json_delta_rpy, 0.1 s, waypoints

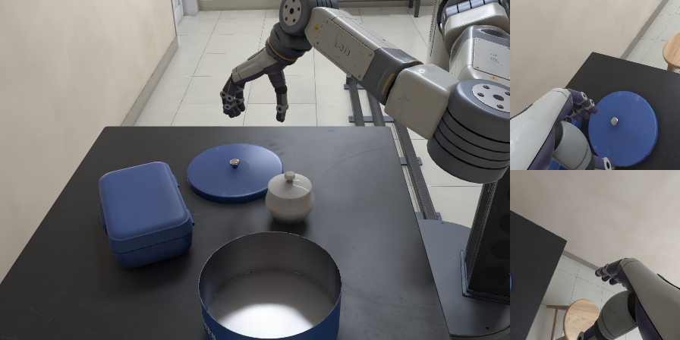R 501 88 1057, 0 0 -100, 100 0 0, 96, tips 15 -12 123, 21 106 124, 4 106 125, -13 107 122, -28 104 102. L 427 334 901, -1 0 -100, -98 20 1, 70, tips 15 -5 124, 21 -90 125, 4 -89 125, -13 -90 121, -28 -91 108. Base. Camera 176 1126 1333, 26 -78 -56, -96 -29 -5

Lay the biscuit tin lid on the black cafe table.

{"right": {"position": {"x": 0.2, "y": -0.1, "z": 0.1}, "thumb": {"thumb_x": -0.1, "thumb_y": 0.0, "thumb_z": 0.0}}, "left": {"position": {"x": -1.4, "y": 0.9, "z": 1.5}, "rotation": {"roll": 0.1, "pitch": 0.1, "yaw": 0.1}, "thumb": {"thumb_x": 0.0, "thumb_y": 0.1, "thumb_z": 0.0}, "index": {"index_x": -0.1, "index_y": -0.6, "index_z": 0.1}, "middle": {"middle_x": 0.1, "middle_y": -0.5, "middle_z": -0.2}, "little": {"little_x": 0.1, "little_y": -0.1, "little_z": -0.1}}, "base": {"forward": 0.0, "left": -0.2, "turn_left": 0.0}}
